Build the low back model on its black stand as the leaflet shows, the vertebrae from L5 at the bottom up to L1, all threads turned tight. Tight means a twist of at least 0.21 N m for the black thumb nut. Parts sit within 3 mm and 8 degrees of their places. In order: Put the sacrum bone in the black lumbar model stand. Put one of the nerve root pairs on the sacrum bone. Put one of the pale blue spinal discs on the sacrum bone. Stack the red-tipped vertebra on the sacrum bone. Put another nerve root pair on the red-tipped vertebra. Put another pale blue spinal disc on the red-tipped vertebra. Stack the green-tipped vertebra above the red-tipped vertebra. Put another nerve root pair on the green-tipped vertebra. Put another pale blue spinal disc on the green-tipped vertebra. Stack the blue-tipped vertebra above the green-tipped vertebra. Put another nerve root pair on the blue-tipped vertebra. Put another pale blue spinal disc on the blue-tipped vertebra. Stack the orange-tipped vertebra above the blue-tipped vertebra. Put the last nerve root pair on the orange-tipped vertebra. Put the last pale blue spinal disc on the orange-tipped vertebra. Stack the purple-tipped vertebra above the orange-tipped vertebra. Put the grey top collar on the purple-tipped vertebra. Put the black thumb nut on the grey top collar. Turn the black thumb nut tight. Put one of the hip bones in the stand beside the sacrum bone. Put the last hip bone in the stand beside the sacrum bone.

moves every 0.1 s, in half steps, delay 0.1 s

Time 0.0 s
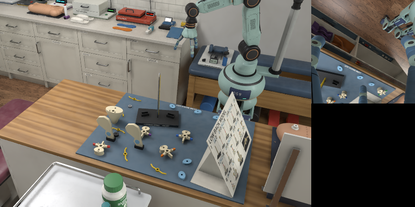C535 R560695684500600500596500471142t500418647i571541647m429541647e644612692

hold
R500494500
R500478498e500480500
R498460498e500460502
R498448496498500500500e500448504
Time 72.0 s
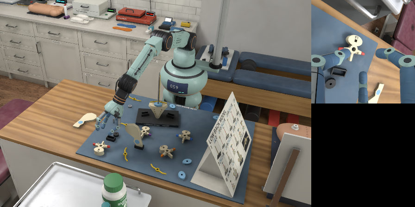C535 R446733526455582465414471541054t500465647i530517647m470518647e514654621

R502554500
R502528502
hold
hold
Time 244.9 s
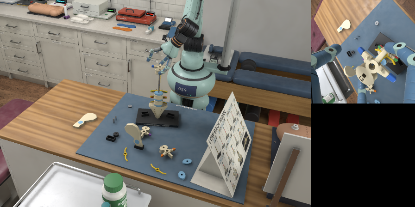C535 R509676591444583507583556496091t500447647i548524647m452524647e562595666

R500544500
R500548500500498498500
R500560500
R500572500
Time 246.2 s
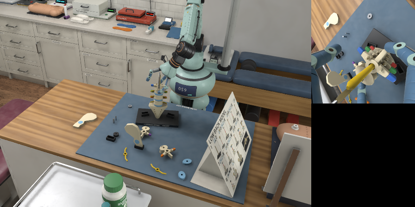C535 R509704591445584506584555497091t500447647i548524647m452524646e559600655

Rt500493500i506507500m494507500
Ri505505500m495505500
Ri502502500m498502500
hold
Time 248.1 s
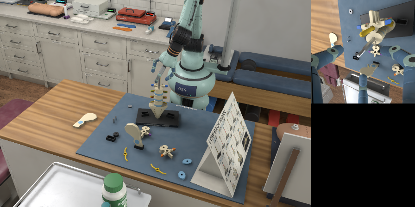C535 R511685578463593509557530423073t500452647i537521647m463521647e558601653

R478464457467570484500t500512500i489494500m510494500
R478460459470570483500t500512500i490494500m510494500
R480456460472570481500t500513500i495497500m505498500
R480454458472568479500t500506500i496498500m505498500
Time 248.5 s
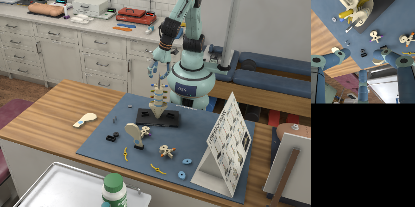C535 R507676569479598502510504401044t500467647i524514647m475514647e553604648

R479456455472568477500t500506500
R479462453473568473500t500503499i495497498m504497499
R481472450473568471500t500507498i492495497m508495497
R484486446475566469500t500501500i501500500m499500500
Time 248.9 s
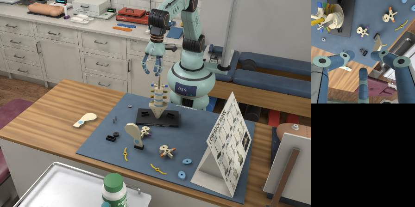C535 R503667558495599489458488410033t500474646i520512646m479512646e546608644

R486500442477566467500i503502501m498501501
R487514438478566465500
R489522438480562466500
R492518461488538477500
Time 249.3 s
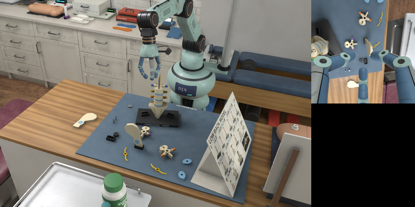C535 R501668545509596472418492444033t500475647i521512646m479512646e539614638

R498508486495512491500
hold
hold
R495524471494526483500
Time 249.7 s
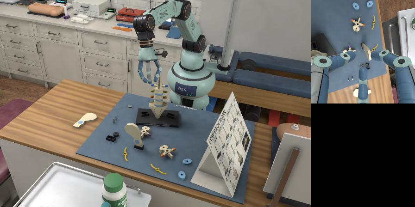C535 R500669542513594467412496453034t500475647i522513646m479512647e537617636

R488548440488554466500
R481560432488564459500
R481560436489566457500
R478558441491566457500
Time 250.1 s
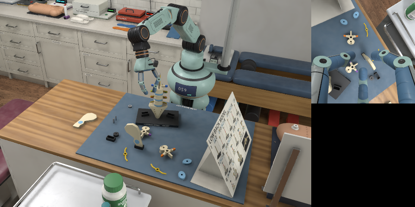C535 R498679530520587455402517489034t500475647i522513646m479512647e533622632

R474558445491566455500
R469560448491566453500
R465560452493566453500
R462560460495564453500
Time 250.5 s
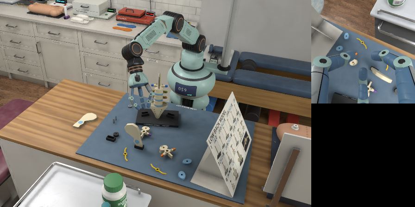C535 R492692518522577440419549533034t500475647i522513646m479512647e528631627

R460562463495564451500
R457562469495564451500
R454560475495560453500
R462550484496550461500
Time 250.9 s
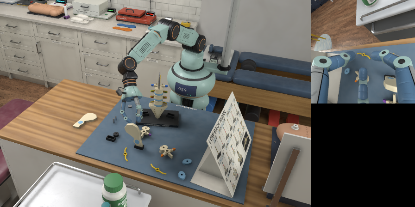C535 R483704510517568429464572560034t500475647i522513646m479512647e523640624

R471536489497536474500
R485518494498520486500
hold
R500502500
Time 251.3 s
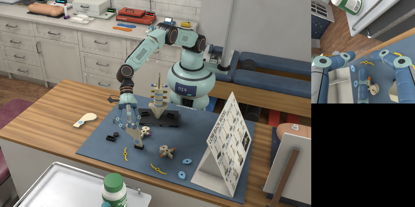C535 R478711508512564424491577563034t500475647i522513646m479512647e520645623

hold
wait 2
B500501500
B500506499
B500513499
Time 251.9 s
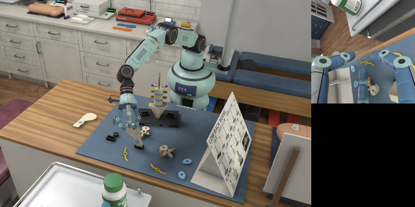C535 R478711508512564424491577563034t500475647i522513646m479512647e520645622

B500519499
B500524498
B501528497
B501532497
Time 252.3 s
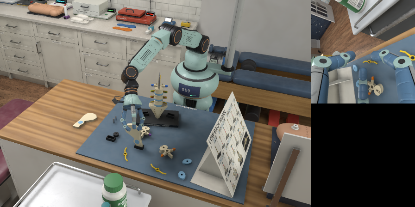C535 R484711506511564424491577563034t500475647i522513646m479512647e527645620

B500534497
B500535497
B500534497
B500532498
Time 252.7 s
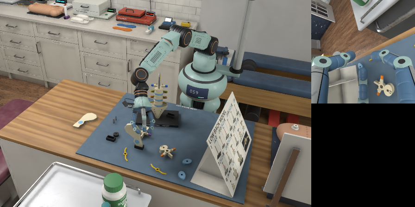C535 R496711502511564424491577563034t500475647i522513646m479512647e540645615

B501529498
B501524498
B500519498
B500513499
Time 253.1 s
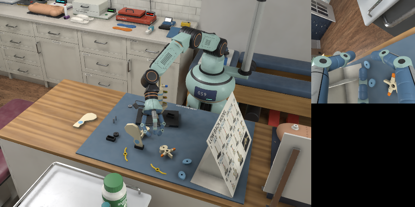C535 R507711497510564424492577563034t500475647i522513646m479512647e551645611

B500506499
hold
hold
hold
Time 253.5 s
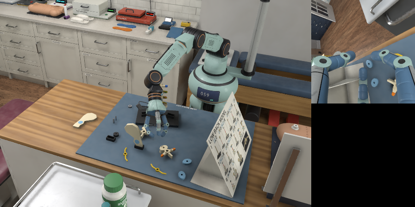C535 R510711497510564424492577564034t500475647i522513646m479512647e554645610

hold
R502504500
R500524498
R498550496
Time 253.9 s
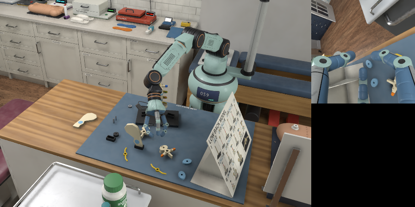C535 R510711497510564424492577563034t500475647i522513646m479512647e554645610

R498582496
R500604498498498500500
R502616500
R502612504500500500500
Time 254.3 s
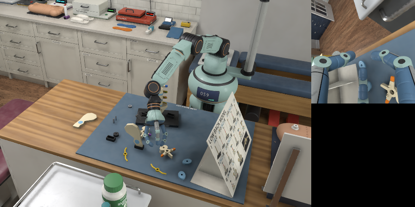C535 R510728496511564424492577563034t500475647i522513646m479512647e552654607

R503594506
R503566506502502502500
R500532504
hold
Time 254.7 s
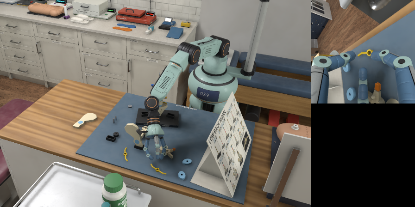C535 R510747497510564424492577564034t500475647i522513646m479512647e550664605

R500500500
hold
R500502498
R502508486500498500500
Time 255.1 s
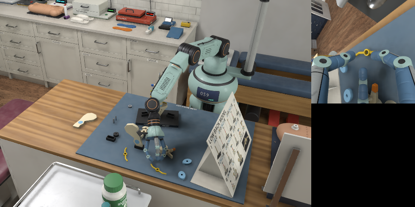C535 R510749497510564424492576564034t500475647i522513646m479512647e550665604

R503516474
R503522468
R503522468
R503520472
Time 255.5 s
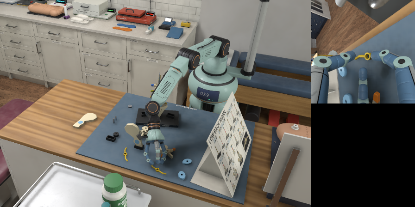C535 R511752493510565424491576564034t500475647i522513646m479512647e551673603

R502516480
R501510488
hold
hold
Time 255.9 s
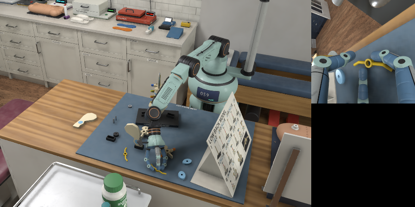C535 R511755488510565424491576564034t500475647i522513646m479512647e551682601

R500500500500500498500
hold
hold
hold
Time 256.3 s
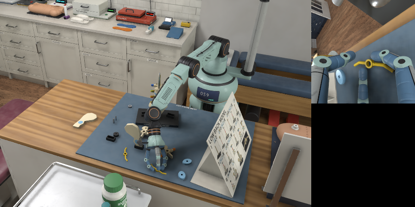C535 R511755488511565424492576564034t500475647i522513646m479512647e551682601

hold
R500502500
hold
R500502500
R500502500
Rt500505500i496498500m504498500
R500504502m504498500
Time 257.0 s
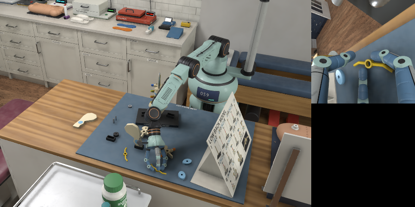C535 R511756488511564424492576564033t500475647i521512646m479512647e551683601

R500506502t500510500i491495500m509495500
R500504502t500511500i490495500m510495500
R500502502t500504498i496498498m505498498
R500500502t500501498i496499497m504499497
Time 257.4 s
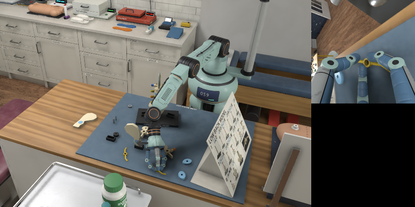C535 R511756489511564424492576564015t500487647i515507647m485507648e551683601

Rm504499497
hold
hold
hold
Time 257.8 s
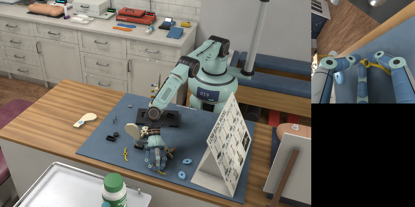C535 R511756489511564424492576564016t500486645i515507645m485507646e551682601

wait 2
R500492500
R500484500
R500474500
R500468500
